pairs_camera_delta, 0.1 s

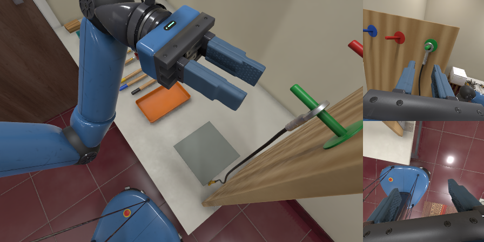R 63 408 468, 6 31 95, 85 48 -21, 94. L 71 -43 216, 79 56 -25, -61 71 -35, 34. Base. Camera 828, 2 -43 -90

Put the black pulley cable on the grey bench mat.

L: position x=+3 y=+3 z=+0 rotation rx=+0.2 ry=+0.2 rz=+0.2 | base forward=+0 left=+0 turn_left=+0.0
